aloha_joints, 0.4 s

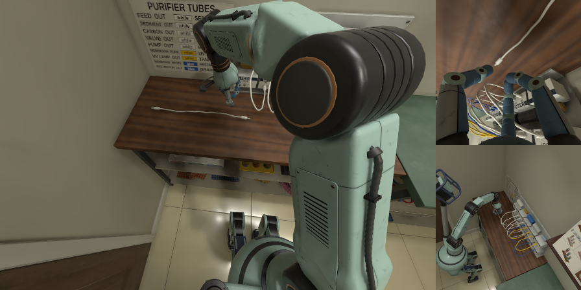R joints -30 27 73 -25 73 35, 523 208 136, 15 -28 -95, 99 7 13, 18, tips 0 -38 146, 5 1 144, -7 4 146. Torso joints 173. Base. Head 6 60. Camera 45 217 565, 49 5 -87, 10 -100 0
[-0.525, 0.475, 1.271, -0.433, 1.269, 0.610, 0.13, 0.000, -0.038, 0.146, 0.005, 0.001, 0.144, -0.007, 0.004, 0.146, 0.173, 0.000, 0.000, 0.000, 0.098, 1.052]

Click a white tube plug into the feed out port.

[-0.436, 0.655, 1.166, -0.376, 1.307, 0.596, 0.11, 0.000, -0.038, 0.146, 0.003, 0.002, 0.144, -0.003, 0.003, 0.144, 0.173, 0.000, 0.000, 0.000, 0.098, 1.050]
